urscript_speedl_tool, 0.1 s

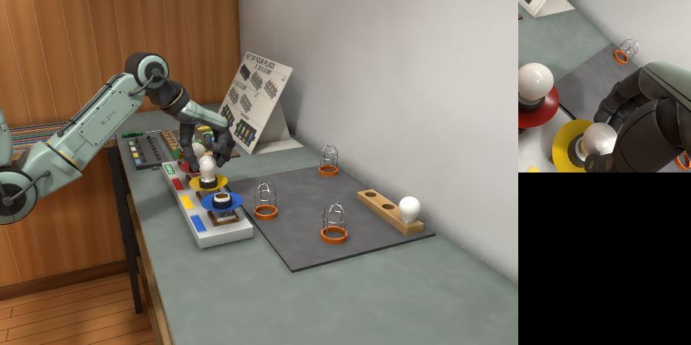R -134 385 972, -1 100 1, 84 0 54, 38, tips 19 28 148, 31 84 150, 8 85 149, -13 50 70. Base. Camera 512, -1 39 92, 100 3 0

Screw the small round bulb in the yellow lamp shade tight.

speedl(in_tool([0.000, 0.005, -0.001, 0.03, -0.05, 1.43]), a=5)
rq_move(205)
set_thumb([0.000, 0.000, 0.000])
set_index([0.000, 0.000, 0.000])
set_middle([0.000, 0.000, 0.000])
set_ring([0.000, 0.000, 0.000])
set_base([0.000, 0.000, 0.00])
